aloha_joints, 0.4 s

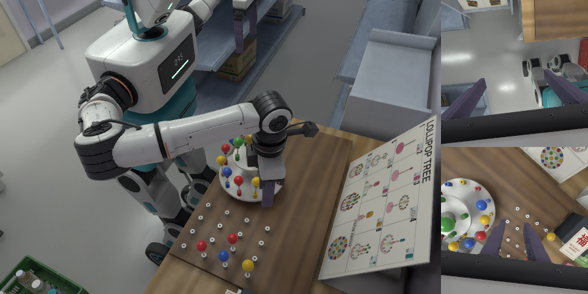R joints 120 43 -111 87 -69 91 14, 504 -260 188, 0 1 -100, 43 -90 -1, 39. L joints 138 76 -93 131 129 -113 64, 250 299 259, 0 0 -100, 0 -100 0, 128. Torso joints 355. Base. Camera 612 -690 823, -31 61 -73, 92 40 -6
[2.401, 1.321, -1.627, 2.295, 2.258, -1.966, 1.112, 1.00, 2.088, 0.755, -1.936, 1.512, -1.198, 1.589, 0.246, 0.31, 0.355, 0.000, 0.000, 0.000]

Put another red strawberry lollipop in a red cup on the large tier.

[2.401, 1.321, -1.627, 2.295, 2.257, -1.966, 1.111, 1.00, 2.101, 1.008, -1.939, 1.675, -1.289, 1.626, -0.094, 0.31, 0.355, 0.000, 0.000, 0.000]
